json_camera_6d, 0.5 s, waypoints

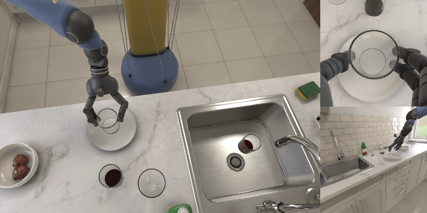R -201 46 809, 4 89 46, -99 8 -7, 68, tips 0 -47 176, 15 45 178, -15 43 178. Camera 1772, 3 -43 -90
{"arm": {"position": [-0.201, 0.046, 0.809], "rotation": [0.099, 0.458, -0.883, -0.994, 0.078, -0.072], "gripper": 0.068, "thumb": [0.000, -0.047, 0.176], "index": [0.015, 0.045, 0.178], "middle": [-0.015, 0.043, 0.178]}}

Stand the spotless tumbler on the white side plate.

{"arm": {"position": [-0.201, 0.057, 0.832], "rotation": [0.099, 0.459, -0.883, -0.994, 0.078, -0.071], "gripper": 0.053, "thumb": [0.000, -0.026, 0.172], "index": [0.015, 0.027, 0.175], "middle": [-0.015, 0.027, 0.175]}}
